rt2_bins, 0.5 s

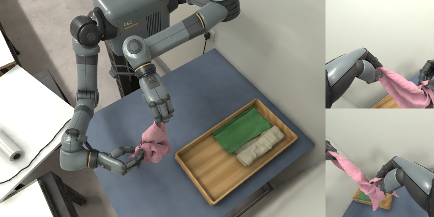R 552 -280 1112, -8 96 -26, 100 9 2, 1, tips 17 41 122, 24 57 125, 6 59 125, -13 51 121. L 550 -187 1256, 46 -5 -89, -88 7 -47, 0, tips 15 -45 121, 24 -55 125, 6 -56 124, -13 -51 121. Base. Camera 863 -362 1938, -43 26 -87, 54 84 -1

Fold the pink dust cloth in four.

0 128 131 126 139 131 128 255 128 128 128 128 128 128 128 128 128 128 128 128 128 120 136 142 115 136 255 128 128 128 128 128 128 128 128 128 128 128 128 128 128 128
